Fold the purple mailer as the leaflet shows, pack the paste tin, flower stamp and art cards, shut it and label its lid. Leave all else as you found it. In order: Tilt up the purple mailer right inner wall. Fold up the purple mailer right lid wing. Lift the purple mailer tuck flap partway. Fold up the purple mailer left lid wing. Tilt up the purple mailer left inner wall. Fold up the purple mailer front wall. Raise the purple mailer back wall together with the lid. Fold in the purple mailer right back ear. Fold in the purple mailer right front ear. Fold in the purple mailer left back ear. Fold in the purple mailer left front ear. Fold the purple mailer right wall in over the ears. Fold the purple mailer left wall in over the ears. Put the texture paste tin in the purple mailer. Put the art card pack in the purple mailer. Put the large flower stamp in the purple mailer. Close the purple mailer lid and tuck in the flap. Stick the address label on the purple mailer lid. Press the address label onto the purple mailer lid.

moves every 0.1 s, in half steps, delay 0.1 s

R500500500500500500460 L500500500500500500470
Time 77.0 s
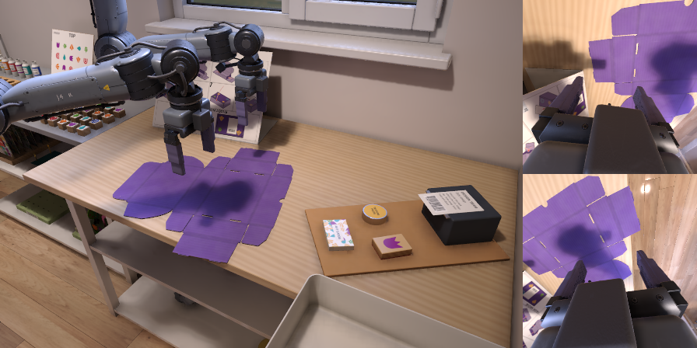C534 R462609426500600500450500413094e374567409 L491619502500600500450500413094e401570510

R470508489499508502460 L469500493501504498500
R422518470496520505460 L419498483503510497500
R385528458495528507500 L379500475504514495500
R380528456495530507460 L374500473503516492500
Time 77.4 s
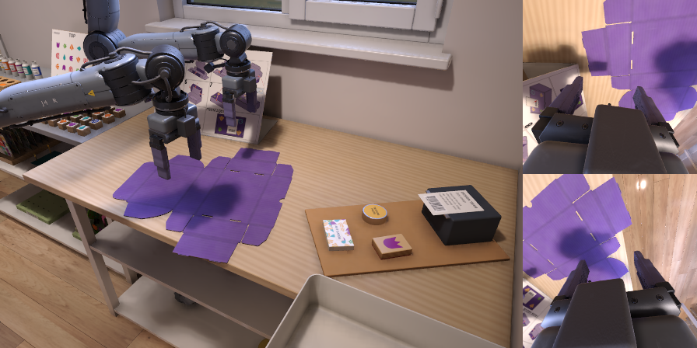C534 R447612420497600498439497421070e361570404 L476619499503600502445503417088e386567516

R385526458496530505460 L381496476503516492500
R387526459495530507460 L385496476504516495500
R397524463495526507460 L392498476504514495500
R414520467496522505500 L408498479501512496500e520446637
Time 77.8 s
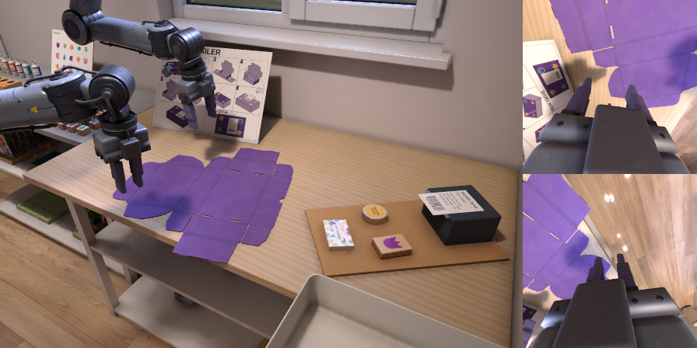C534 R422618411492600496424491436012e338570397 L450618493509600504436509424064e374555545

R424518470496520505500 L419498481501512496500e559456619
R425516471496520505500 L423498477501510496500e608462614
R427516472496520505500 L425498479501510496500e647470594
R427518472496520505500 L423500483501510496500e657482553
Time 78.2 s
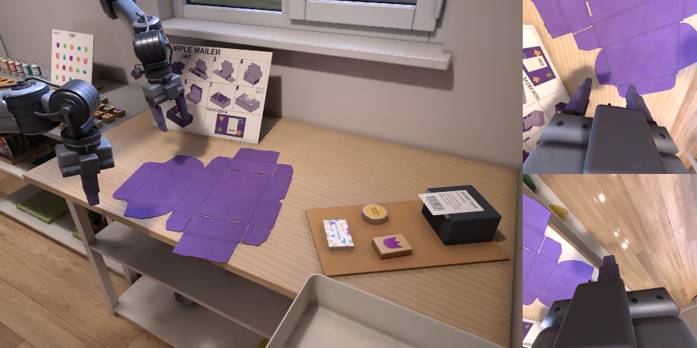C534 R408621406489599495416488447000e327567394 L434617490511599505431511429064e389547565

R424518470497520503500 L419500481501510496500e646498508
R417518470497520503500 L414502484503510497500e608518473
R415520469496520505500 L416502485503512497500e559534453
R444512480497514503500 L447502489501508496500e521528465
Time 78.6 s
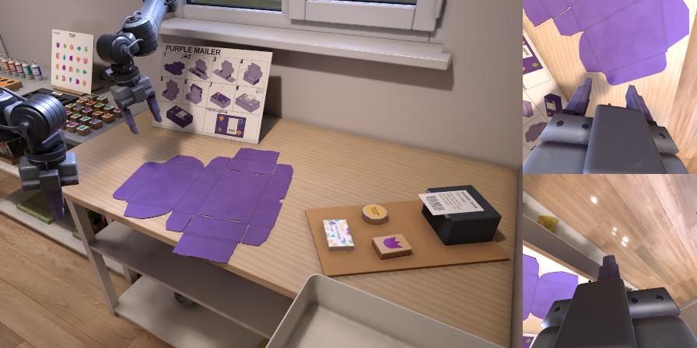C534 R390625399485599495409484461000e311561392 L416617486515599506426515435064e421547569

R481504493499506502500 Le503512486
L506502500
hold
hold
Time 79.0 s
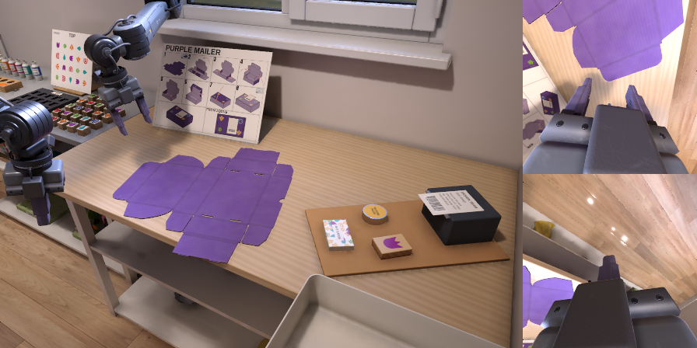C534 R386626398484599495408483465000e306558393 L411617485516599505424516437064e424550565

hold
hold
L503500499
hold
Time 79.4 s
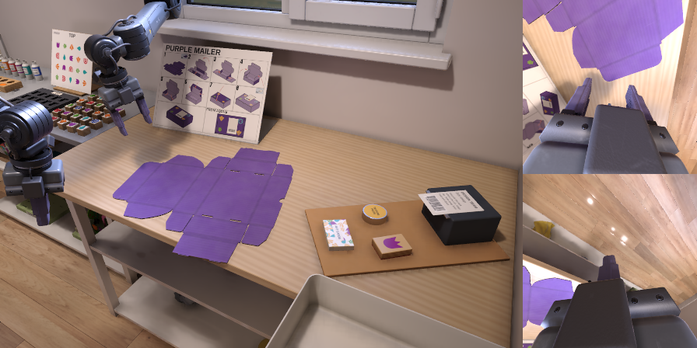C534 R386626398484599495408483465000e306558393 L411617485516599505424516436064e423550565

L502500501
hold
hold
R500496500 L500498500e502496501
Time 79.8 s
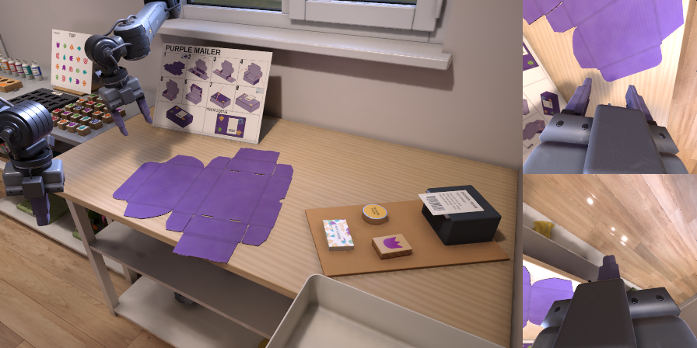C534 R386626398484599495408483465000e306558393 L412617485516599506424516436064e423550565

R500484500e500484500 L500484500e502482501
R500468500e500468500 L500468500e500466500
R500456500e498458499 L500456500e495458502
R500450500e499458497 L501450498e490456505
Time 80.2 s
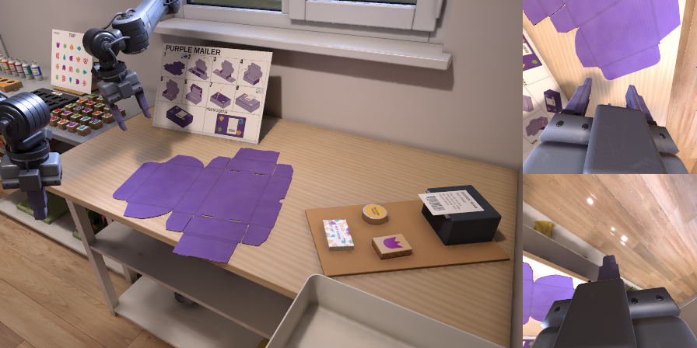C534 R386621398484599495408483465000e306555393 L412612485516599506424516437064e423546565

R500452500e499458497 L500452500e492458504
R500462500e500460500 L500462500e503460499
R500476500e501464504 L500476500e515466495
Re501482504 Le512482496
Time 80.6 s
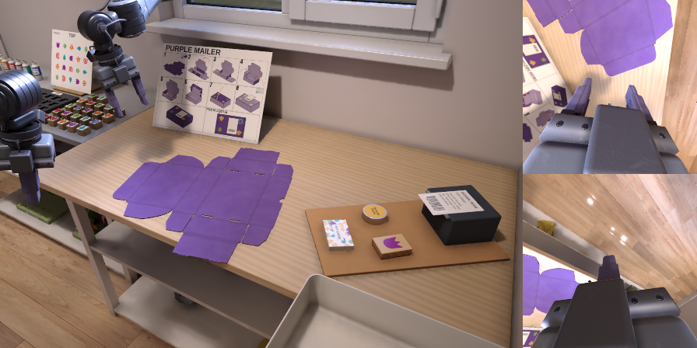C534 R386611398484599495408483465000e306543393 L412602485516599505424516436064e423535565

R500500500
hold
hold
hold
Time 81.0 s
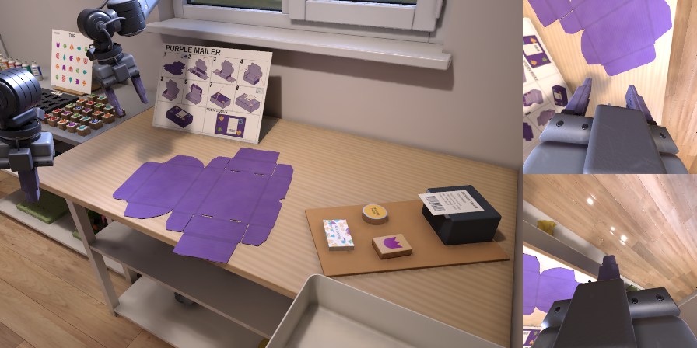C534 R386611398484599495408483465000e306543393 L412602485516599505424516437064e424535565

B500500499
B501502494
B503504486
B505507478
B506509470
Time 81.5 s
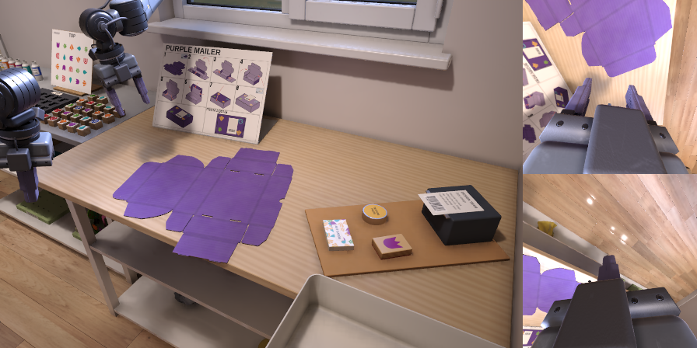C534 R385611398483599495407483468000e305543395 L413602485516599505423516439064e427535564

B507511463
B509513456
B511515450
B512517444
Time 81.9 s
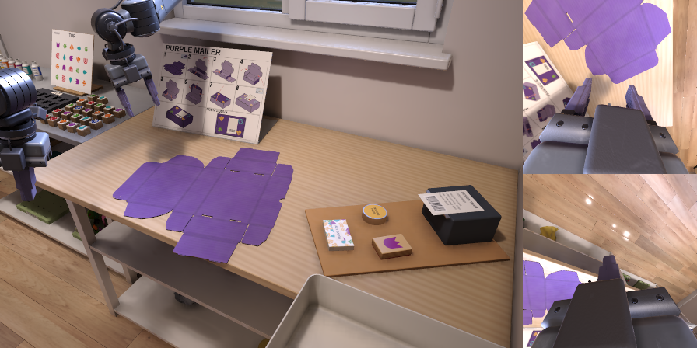C534 R382611400483599498403483481000e303543408 L423602481517599503415516450064e449535557

B513518438
L500500500 B514519433
B515520429
B516522426
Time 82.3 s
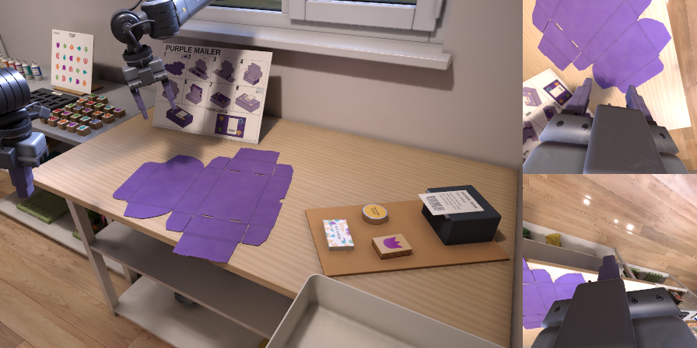C534 R379611402483599501401483501000e303543427 L435602474517599499406516469064e476535544

B516523423
B517523420
B517523419
B518523418
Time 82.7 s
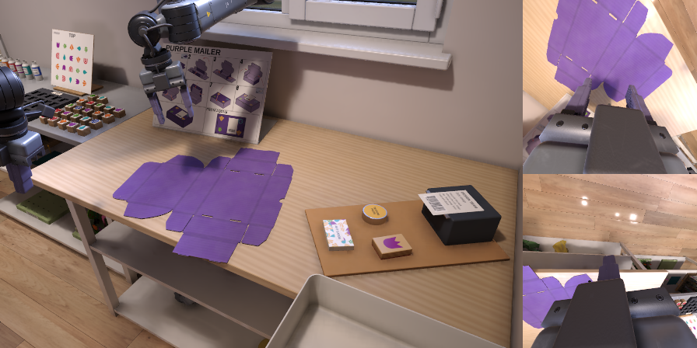C534 R376611407484599505405483525000e309543449 L448602463516599495402516492064e504535520

B518523418
B517523419
B517523421
B516523423
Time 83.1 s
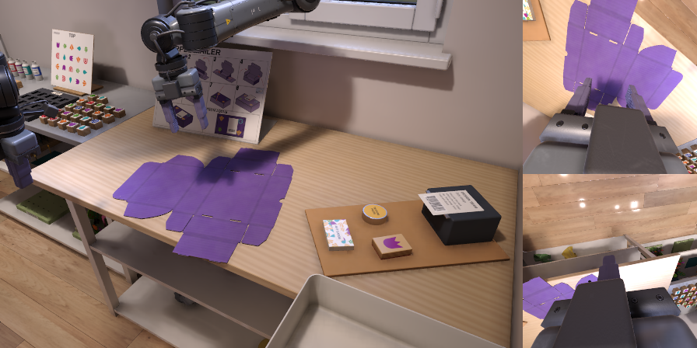C534 R374611412486599509414483548000e319543470 L458602448515599491403516517064e526535490

B516522426
B515520430
B514519434
B512518439
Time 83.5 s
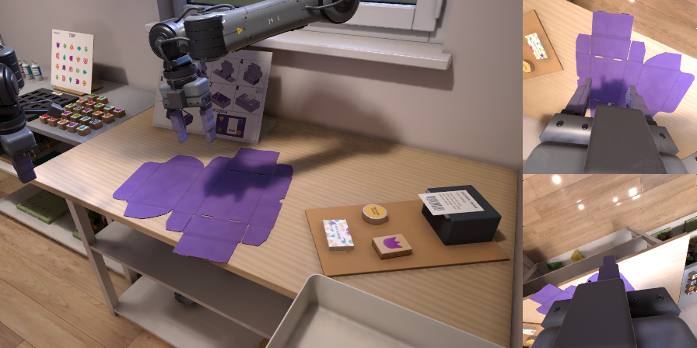C534 R374611416488599512425483564000e329543481 L463602435513599489408516535064e537535467

B511516445
B510514451
B509512457
B507511464
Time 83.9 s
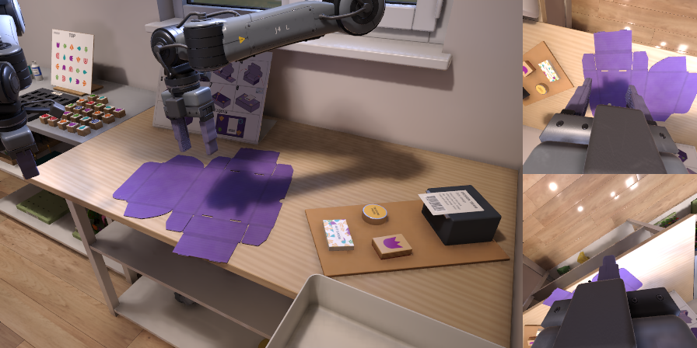C534 R374611420490599514438483576000e344543494 L465602423510599486416516551064e544535437

B506509472
B504506480
B503504487
B501502494
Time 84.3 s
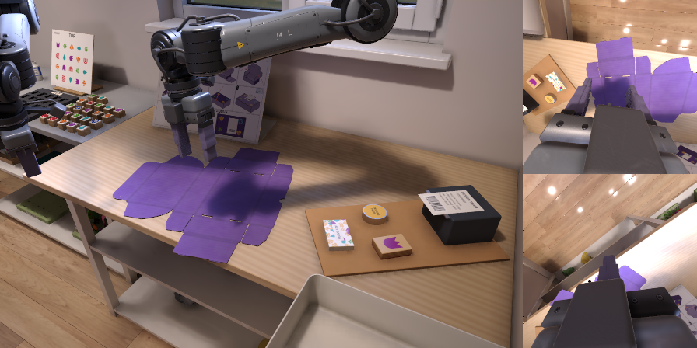C534 R374611421491599515443483580000e349543497 L465602418509599486419516557064e545535427

B499501496
B497502491
B496505482
B494507474
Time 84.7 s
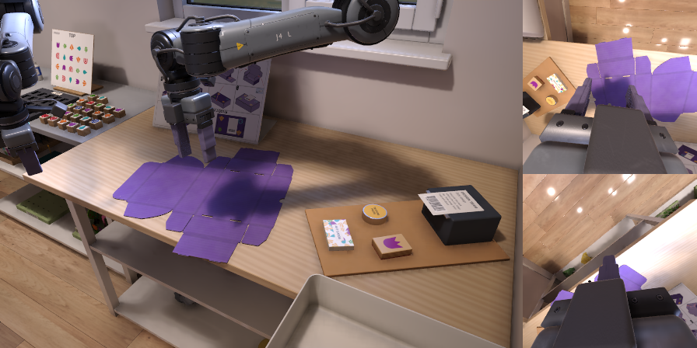C534 R374611423491598515445483581000e350543498 L465602418509599486421516559064e545535426

B492509467
B490511460
B489514453
B488515446
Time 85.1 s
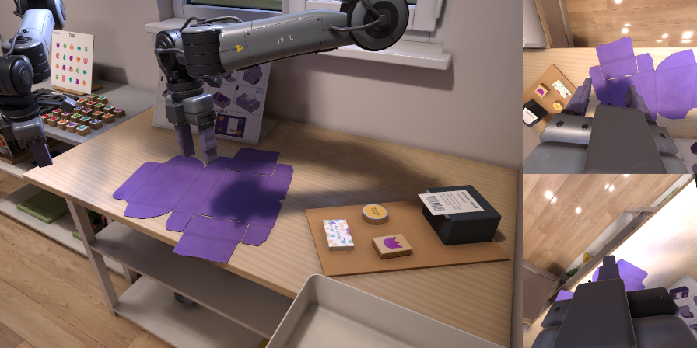C534 R377611432493599516454483587000e360543508 L467602417508599485427516567064e547535417

B487516441
B485518436
B484520431
B483520428
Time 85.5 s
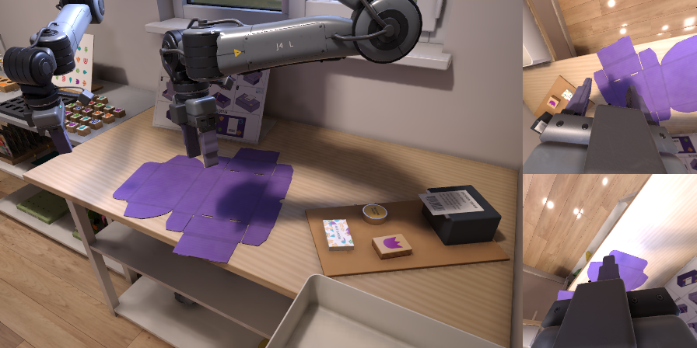C534 R383611446496599517471483594000e380543524 L469602415505599484441516579064e547535400

B483521425
B482522421
B482523419
B482523419
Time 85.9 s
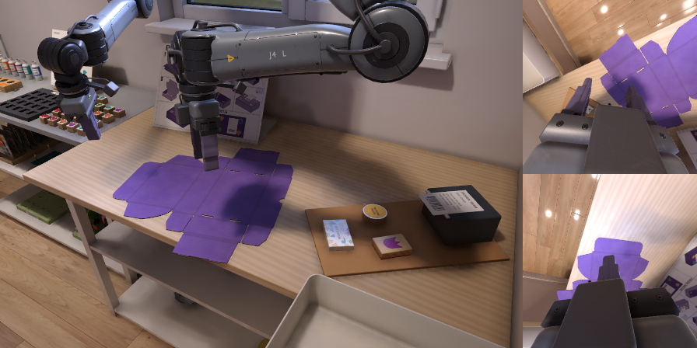C534 R396611465501599517497483598000e418543541 L471602412500599483464516592064e542535375

B482524418
B481523418
B482523419
B482522421
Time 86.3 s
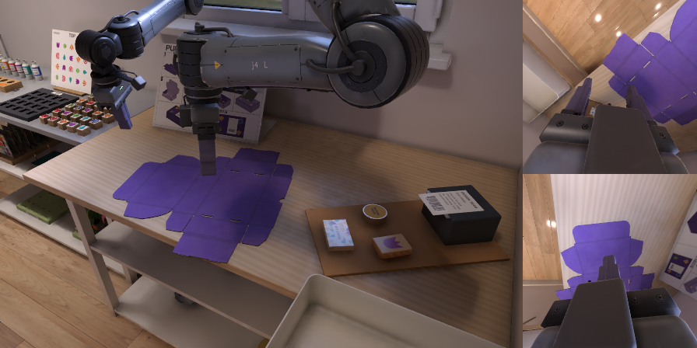C534 R411611476504599517519483597000e444543546 L472602409496599483485516598064e534535359

B483522424
B483521427
B484519431
B485518436
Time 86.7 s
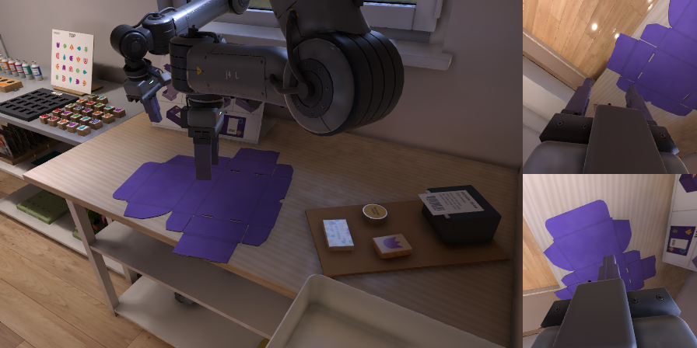C534 R431611486508599515543483589000e485543544 L472602405492599485511516598064e518535339

B487517440
B488515446
B489513452
B490511459
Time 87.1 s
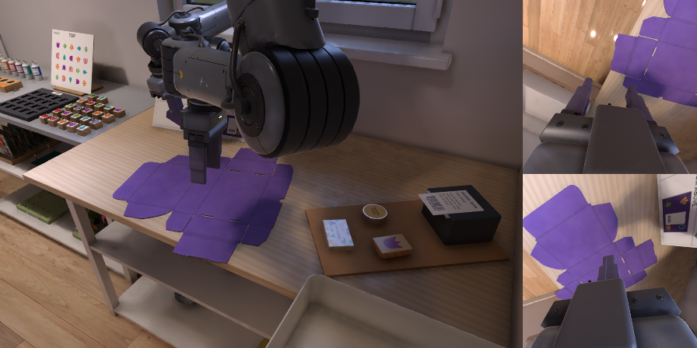C534 R444611489511599513557483580000e508543537 L471602402490599486527516595064e506535329

B492509466
B494507473
B495505480
B497503488
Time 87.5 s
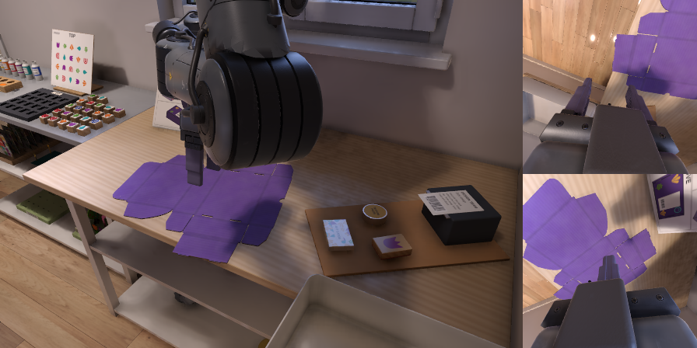C534 R451611490512599513563483575000e517543533 L471602401489599487535516592064e500535326

hold
hold
hold
hold
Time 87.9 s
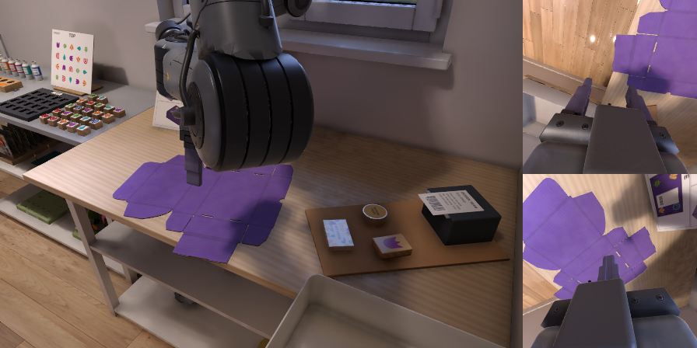C534 R452611490512599512564483575000e520543532 L471602401488599488536516592064e498535325

R530522517497490501500 L484526532503496499500
R562542535497480503500 L465552566506494496500
R577550547497478503500 L462562582506492496500
R574550542495478502500 L459562577506492496500
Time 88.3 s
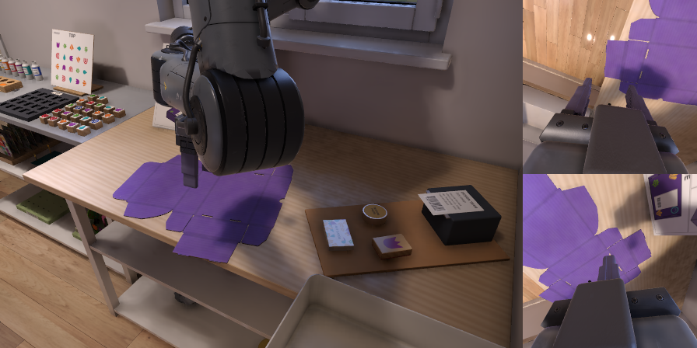C534 R463619497509599512556485582000e531536534 L465611413491599490533512594064e495543336

R572550537495478502500 L456560574506494496500
R572550541497476503500 L461560577506492496500
R572550543497476503500 L461560579506492496500
R572550541495478502500 L459560577508492496500
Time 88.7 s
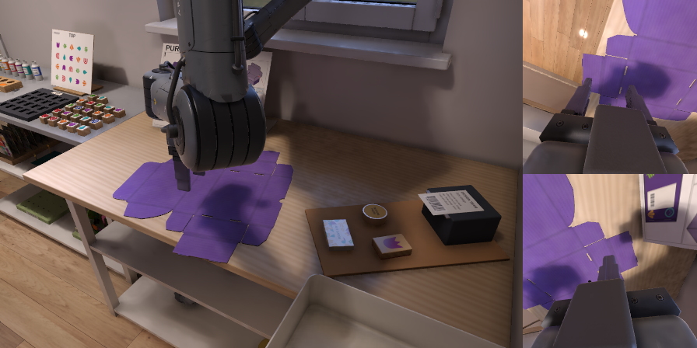C534 R479630505505599510540489591000e545526532 L456625429495600493528508596064e485551352

R573548539495478502500e522462523 L460558575508492496500
R571548539495478502500 L458560574506492496500
R570548542495478502500 L459560579506494496500
R571552539495478502500 L463562574506494496500e444502578
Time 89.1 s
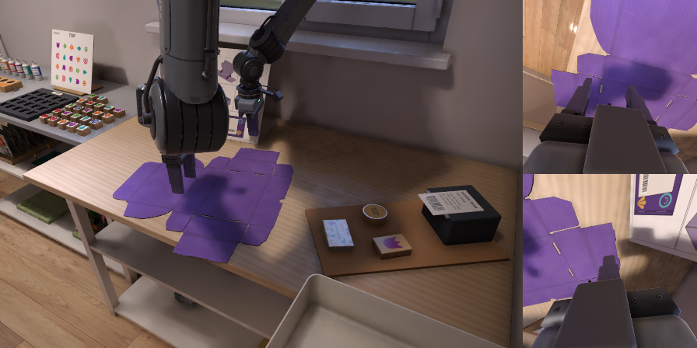C534 R495641514502600506525493597000e548519537 L447638447499600497522503597064e473554369

R561562533497484501500 L469570561505494498500
R544566525499490502500 L474574544
R524548511 L486556521
R508526503 L496532505
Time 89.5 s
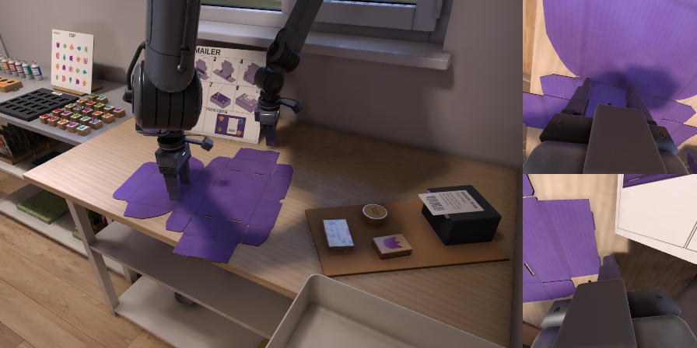C534 R505653519500600505516495599000e547520538 L442652457500600499520501598064e465553382

R501514498 L501522498
R500510500 L499518497
R499508502 L499520496
hold
